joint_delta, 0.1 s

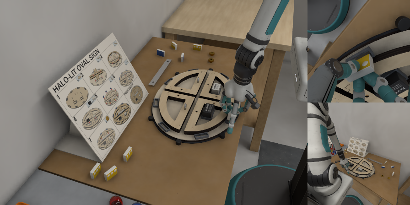R joints -32 22 141 -23 17 73, 344 162 60, 8 -10 -99, 95 -31 11, 11, tips 0 -11 148, 112 -36 130, 8 12 147, -8 12 148, -112 -36 129. Torso joints 763. Base. Camera 380 1117 786, 22 -77 -60, -96 -27 -1

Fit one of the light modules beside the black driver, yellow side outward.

R504501498512500485489t500511494i502499499m496492495r504491495l500500500 B500500500
